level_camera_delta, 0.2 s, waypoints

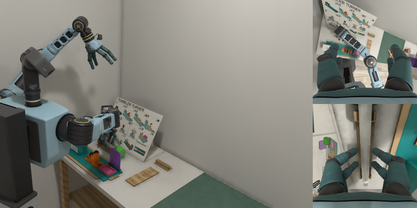R -252 873 1567, 1 100 0, -69 1 -72, 31, tips 19 -24 131, 19 24 131, -19 24 131, -19 -24 131. L -255 330 1437, 47 87 16, 81 -36 -47, 112, tips 19 66 131, 19 -66 131, -19 -66 131, -19 66 131. Base. Camera 1697, 2 35 94, 100 -7 0

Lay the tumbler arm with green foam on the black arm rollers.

R500500499500500502489t500506500i500493500m500493500r500507500 L500500500 B500500500
